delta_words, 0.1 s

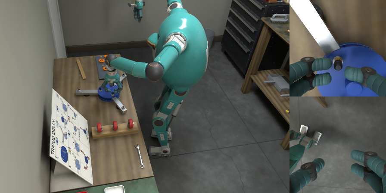R -2 976 2021, 0 100 0, -35 0 94, 40, tips 0 -29 145, 12 28 146, -12 28 146. L -142 1128 1319, 0 100 1, -100 0 3, 16, tips 0 17 129, 12 -16 131, -12 -16 131. Base. Camera 1187, 3 66 75, 100 -5 0

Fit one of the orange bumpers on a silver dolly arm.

R down 1 tipaway 0 close 1t500500500i500500500m500501500 L left 1 up 4 away 1 tipaway 0 open 1t500501500i500499500m500499500
